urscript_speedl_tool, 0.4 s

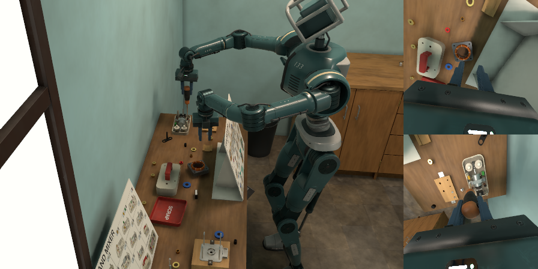R -56 1066 1942, 1 100 1, -99 1 12, 31. L 34 1092 1571, 0 100 1, 100 0 9, 30. Base. Camera 1275, 1 56 83, 100 -2 0

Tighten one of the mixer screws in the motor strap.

speedl(in_tool([0.001, 0.004, -0.002, 0.00, -0.01, -2.21]), a=5) # right
rq_move(255) # right
speedl(in_tool([0.000, 0.000, 0.000, 0.00, 0.00, 0.00]), a=5) # left
rq_move(185) # left
set_base([0.000, 0.000, 0.000])
